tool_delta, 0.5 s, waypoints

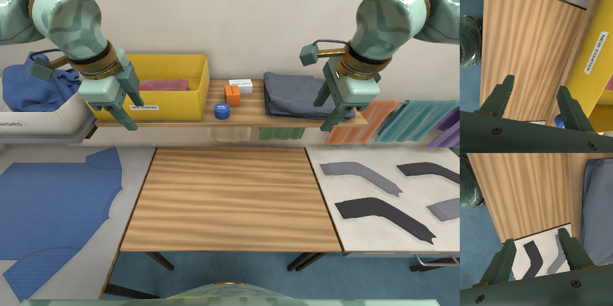R 214 248 345, -1 97 26, -2 -26 97, 60. L -220 249 347, 0 97 26, 0 -26 97, 60. Base. Head 0 48. Camera 823, 0 74 67, 100 0 0

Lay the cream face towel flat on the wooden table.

R499469621 L500469622 B500500500
